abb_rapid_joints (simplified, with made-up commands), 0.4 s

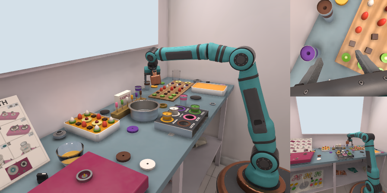R joints -16 14 82 -20 70 -123, 845 147 125, 31 -24 -92, -60 -80 0, 81. Base. Camera -202 1181 524, 69 -64 -33, -68 -73 -2
MoveAbsJ [-15.7,14.0,81.9,-19.6,70.5,-123.0], v10, fine, tool0;
g_MoveTo 81.2;
Set_base [0.0,0.0,0.0];

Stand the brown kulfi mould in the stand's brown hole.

MoveAbsJ [-8.9,19.0,76.2,-16.4,60.0,-144.8], v300, fine, tool0;
Set_base [0.0,-0.2,0.0];
